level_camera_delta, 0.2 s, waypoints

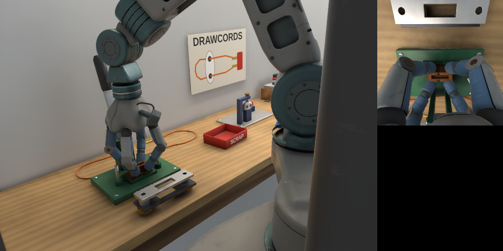R -138 301 572, 0 100 0, -100 0 8, 28, tips 0 -24 156, 25 0 155, 0 23 156, -23 0 156. Camera 1197, -2 35 94, 100 7 0

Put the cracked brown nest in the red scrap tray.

R500483500500500500485t500510496i490500496m500486493r514500494
